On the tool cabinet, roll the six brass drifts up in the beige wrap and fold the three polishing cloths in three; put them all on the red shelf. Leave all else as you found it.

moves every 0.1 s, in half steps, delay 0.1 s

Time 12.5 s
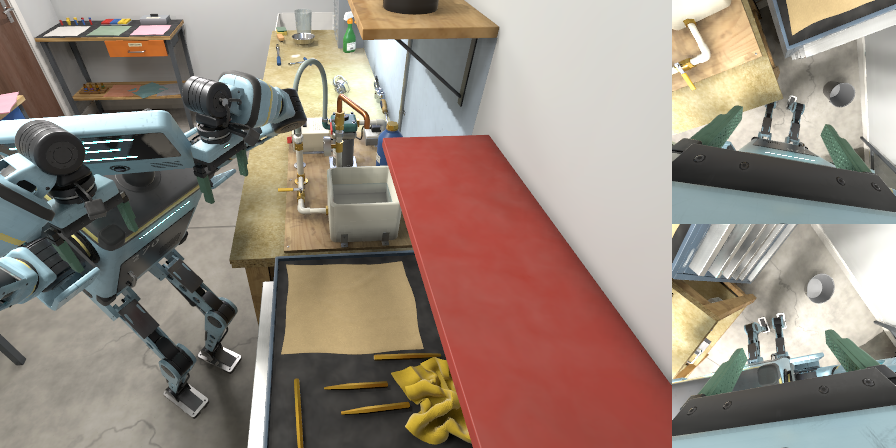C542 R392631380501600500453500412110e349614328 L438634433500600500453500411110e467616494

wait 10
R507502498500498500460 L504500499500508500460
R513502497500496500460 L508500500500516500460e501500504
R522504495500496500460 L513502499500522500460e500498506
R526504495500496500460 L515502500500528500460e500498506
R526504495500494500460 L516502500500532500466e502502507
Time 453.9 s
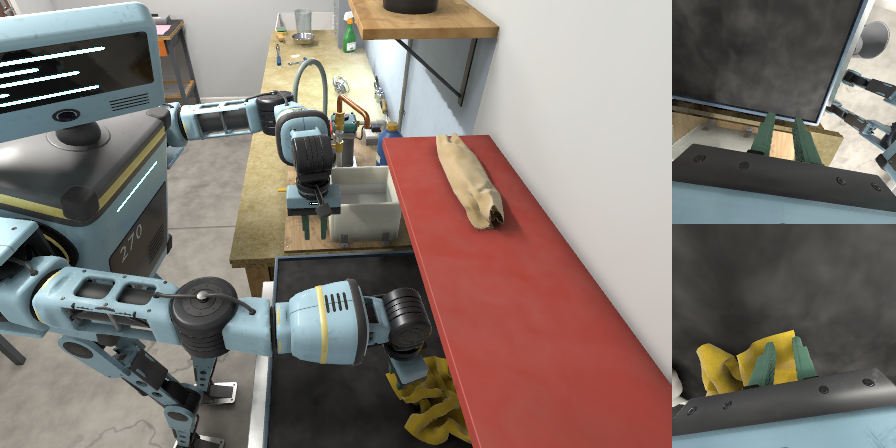C542 R533684343508600502467500594016e452626337 L490652411500600500400500493026e463612482

R500506500
R500508500
hold
hold
R500508500500502500504
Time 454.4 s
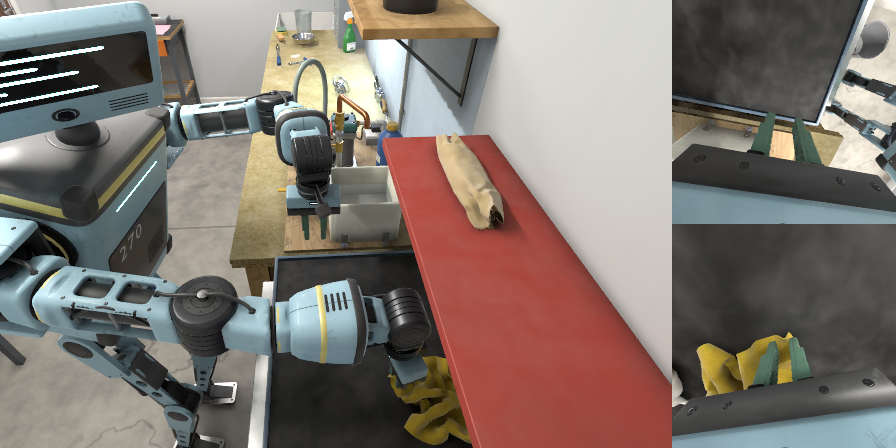C542 R533684343508600502467500594016e452626338 L489652411500600500400500493026e463612482

hold
R501508498500500500497
hold
hold
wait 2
R500508500500500500491
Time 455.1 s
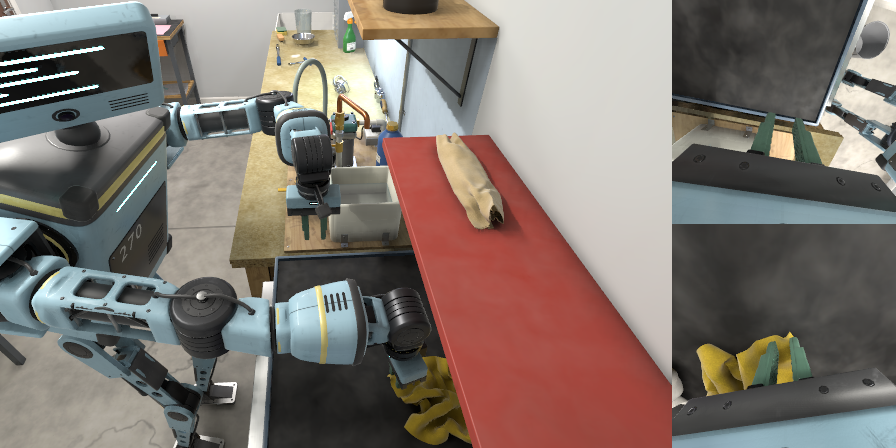C542 R533684343508600502468501595017e452626337 L489652411500600500400500493026e463612482

hold
hold
hold
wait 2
R500506500500500500503
hold
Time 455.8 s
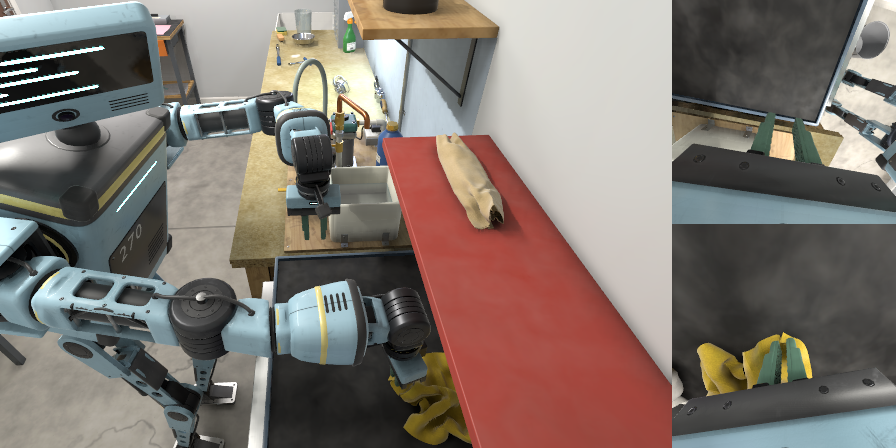C542 R533684343508600502468501595009e452626336 L489652411500600500400500493026e463612482

R500506500500500500497
hold
hold
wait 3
R501508498
hold
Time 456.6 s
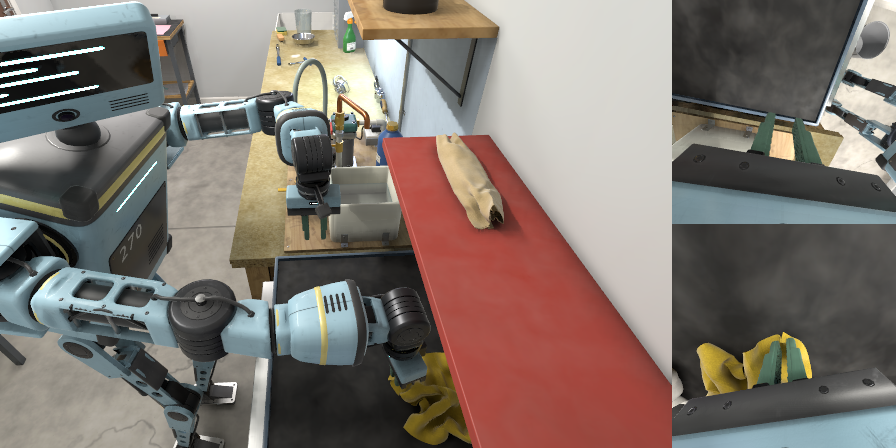C542 R533684343508600502467501595009e452626336 L489652411500600500400500493026e463612482

R500508500499500502495
R500508500499500502495
hold
hold
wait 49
R498504499502498499500
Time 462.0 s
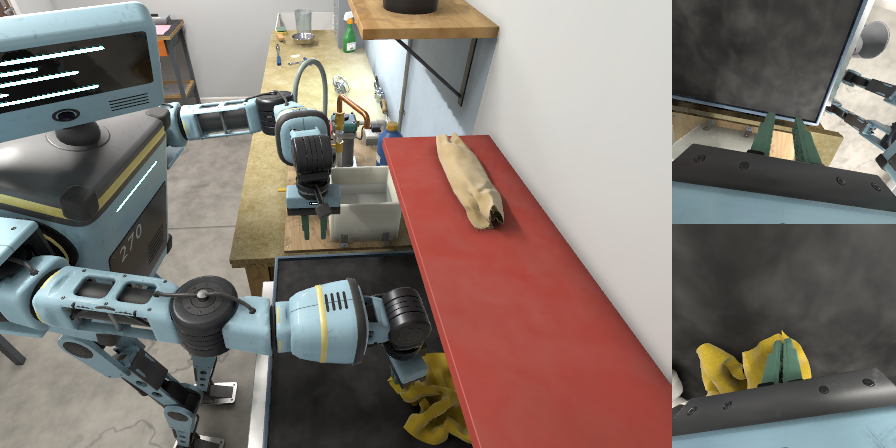C542 R533684343508600502468501595002e452626338 L489652411500600500400500493026e463612482

R495500503
R491494504501496496500
R488488505501494496500
R486484505503494497500
R488486507503494497500
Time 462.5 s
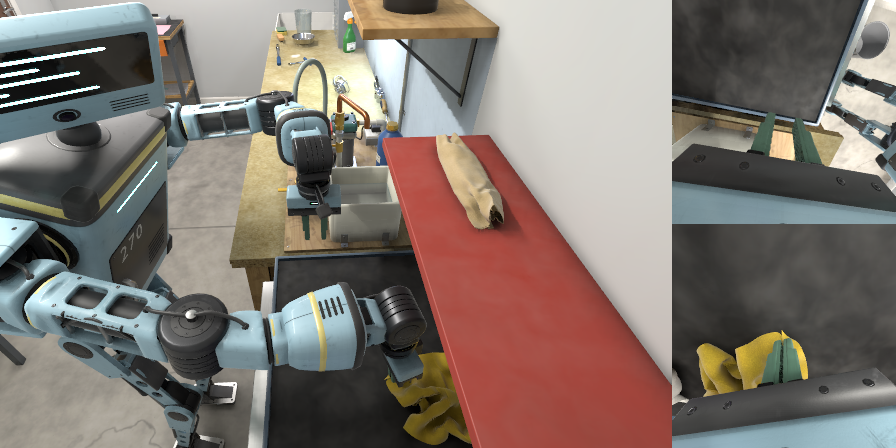C542 R531682344510599504464500593002e449624326 L490652411500600500400500493026e463612482

R488488505503494497500
R490488506503494497500
R493492502
R495494503501498498500
hold
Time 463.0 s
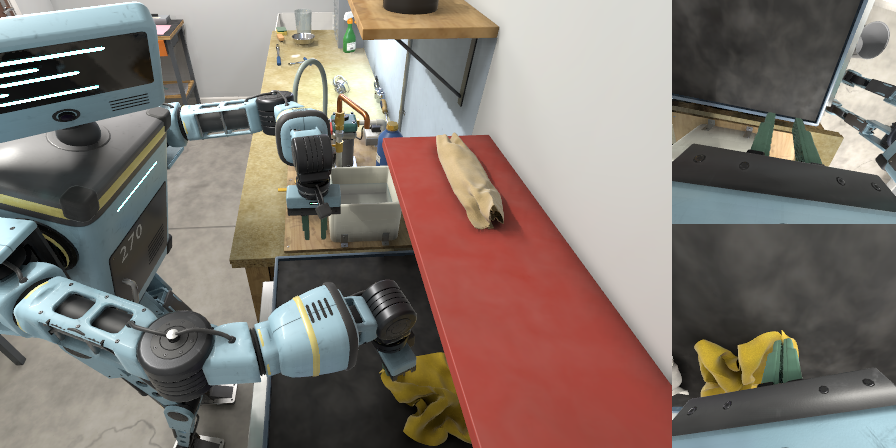C542 R528679345513599506460500592002e447623319 L489652411500600500400500493026e463612482

hold
hold
hold
R490500508499498502500
R481500516
R475498522499500502500
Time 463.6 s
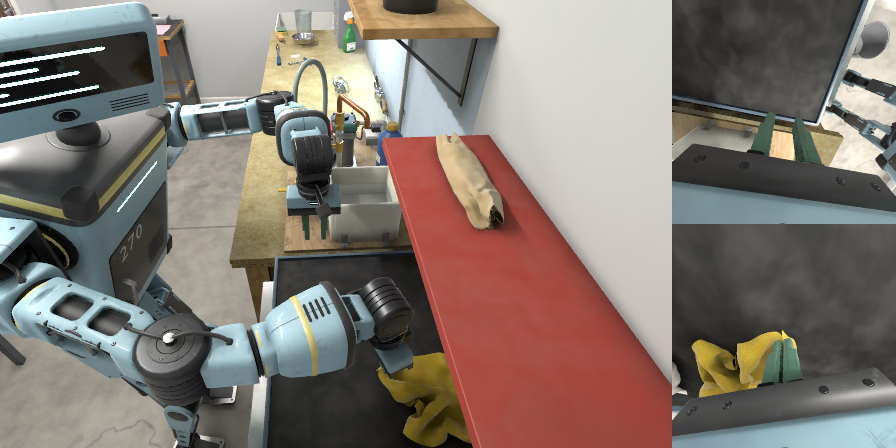C542 R526678347512599506459500591002e446623318 L490652411500600500400500493026e463612482

R472498528499500504500
R469498531499498504500
R467498533499498504500
R467498533499498504500
R467498533499498504500
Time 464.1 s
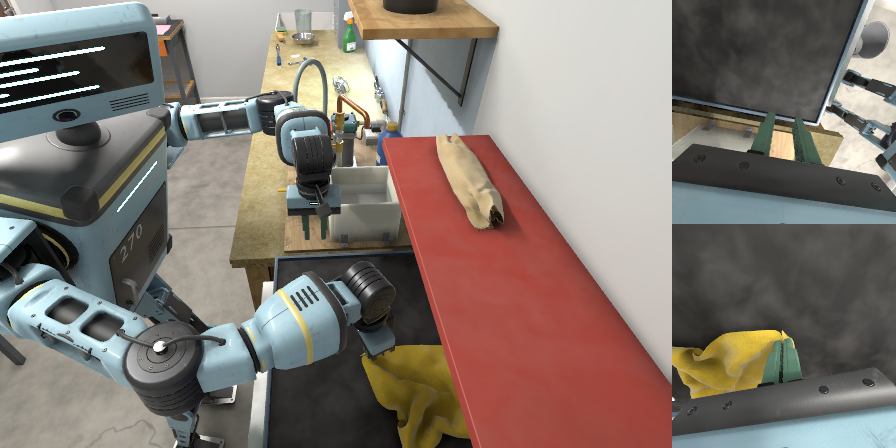C542 R518678356509599505458500591002e445622315 L490652411500600500400500493026e463612482

R465498530499498504500
R461498529499496504500
R460498527499496504500
R459498522498494506500
R456498517497490505500
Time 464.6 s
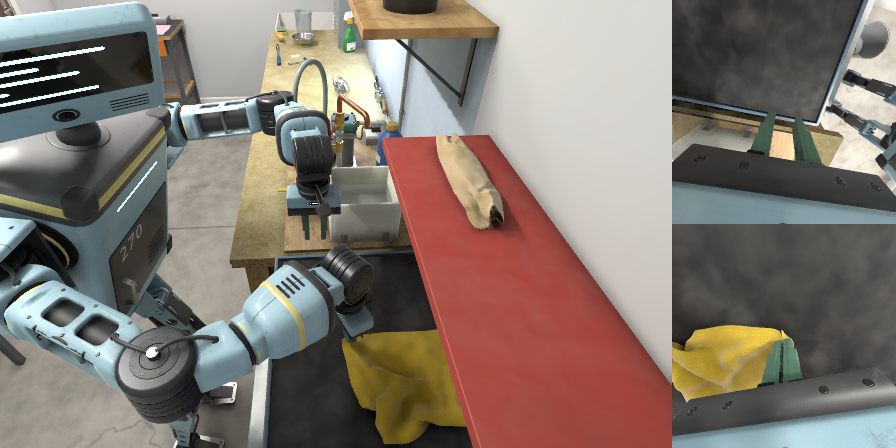C542 R507677363506600503455500589002e444622312 L490652411500600500400500493026e463612482

R455500515497486505500
R454500509498484506500
R451500504498482506500
R453498498499482504500
R453498492497484503500
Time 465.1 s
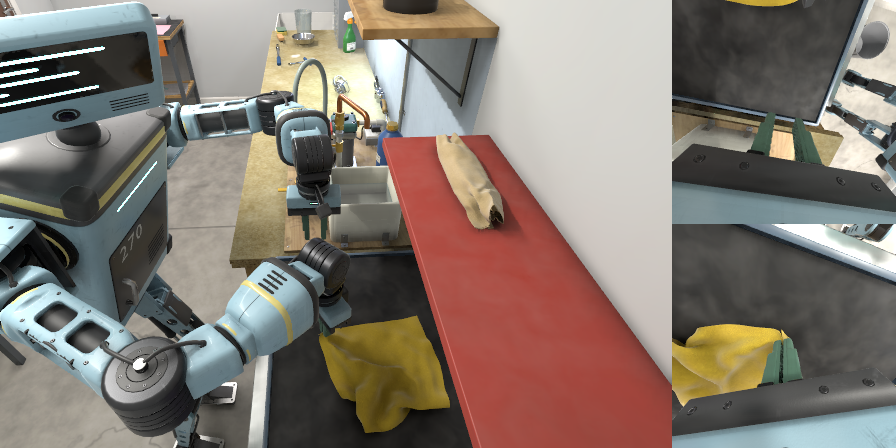C542 R494677365502600501442500581002e441621307 L490652411500600500400500493026e463612482

R454498488497484503500
R456498486499482504500
R457498482501480502500
R458498479500478500500
R461498475500480500500
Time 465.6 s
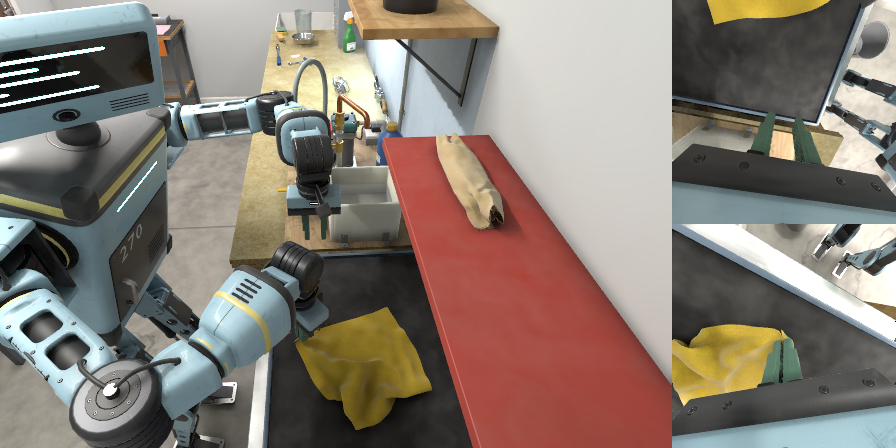C542 R482677360500600500428500570002e435621298 L490652411500600500400500493026e463612482

R462496473499480502500e473490468
R462496473499480502500
R464496474500482500500
R467498475502484501500
R473498478502486501500
